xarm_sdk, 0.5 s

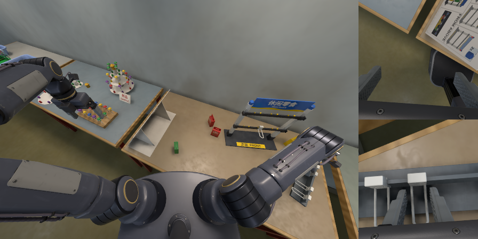R 214 -799 42, -37 -38 -85, -72 69 0, 34. L 370 410 402, 0 0 -100, 0 -100 0, 110. Base. Head 0 54. Camera 45 -1 831, 58 0 -81, 0 -100 0
right.set_servo_cartesian([213.9, -798.8, 42.3, 179.7, -32.0, -133.5])
right.set_gripper_position(263)
left.set_servo_cartesian([370.5, 410.0, 401.9, 180.0, 0.1, 0.0])
left.set_gripper_position(850)
base.move(0.0, 0.0, 0.0)
head.move(0.1, 54.4)

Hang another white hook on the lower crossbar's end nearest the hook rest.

right.set_servo_cartesian([212.9, -799.2, 40.3, 179.6, -32.0, -133.4])
right.set_gripper_position(224)
left.set_servo_cartesian([370.5, 410.1, 401.8, 179.9, 0.1, 0.0])
base.move(0.0, -0.1, 0.0)
head.move(0.2, 54.4)
